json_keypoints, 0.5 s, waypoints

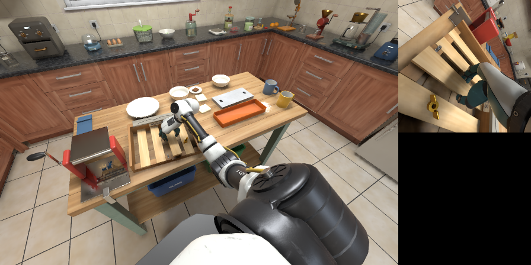R 550 -291 40, 22 -9 -97, 36 93 0, 39, tips 15 20 124, 24 73 125, 6 74 125, -10 43 56, -22 42 51. Base. Head -41 48. Camera 52 -56 656, 51 -44 -74, -66 -75 0
{"arm": {"points": [523.7, -280.7, 156.9, 538.8, -318.7, 40.3, 560.3, -263.8, 40.1], "thumb": [15.1, 19.6, 124.2], "index": [24.3, 73.2, 125.4], "middle": [6.4, 73.8, 125.1], "ring": [-10.1, 42.6, 56.1], "little": [-21.8, 41.6, 51.1]}, "base": [0.0, 0.0, 0.000], "head": [-0.719, 0.831]}

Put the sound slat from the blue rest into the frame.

{"arm": {"points": [524.1, -272.3, 146.9, 545.3, -306.1, 31.6, 563.2, -265.8, 31.5], "thumb": [21.2, 53.7, 113.1], "index": [21.5, 56.0, 121.2], "middle": [5.9, 57.0, 119.8], "ring": [-10.5, 42.1, 55.9], "little": [-21.3, 41.1, 51.7]}, "base": [-0.2, -0.1, -0.001], "head": [-0.716, 0.831]}
